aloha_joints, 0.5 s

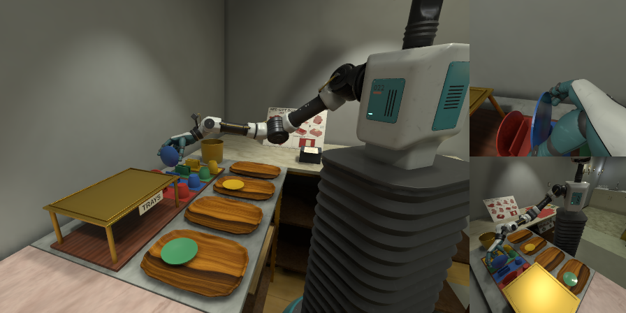R joints 25 46 71 58 -42 37, 605 -547 132, 51 51 -69, 74 -67 5, 87, tips 14 -6 125, 23 100 125, 6 93 126, -10 43 56, -22 42 51. Torso joints 378. Base. Camera 656 398 445, -33 -89 -32, -94 34 2
[0.429, 0.794, 1.240, 1.014, -0.740, 0.651, 0.91, 0.014, -0.006, 0.125, 0.023, 0.100, 0.125, 0.006, 0.093, 0.126, -0.010, 0.043, 0.056, -0.022, 0.042, 0.051, 0.378, 0.000, 0.000, 0.000]

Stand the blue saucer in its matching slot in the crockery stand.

[0.461, 0.756, 1.167, 0.977, -0.740, 0.580, 0.75, 0.016, 0.012, 0.128, 0.022, 0.085, 0.127, 0.006, 0.091, 0.126, -0.010, 0.043, 0.056, -0.022, 0.042, 0.051, 0.378, 0.000, 0.000, 0.000]
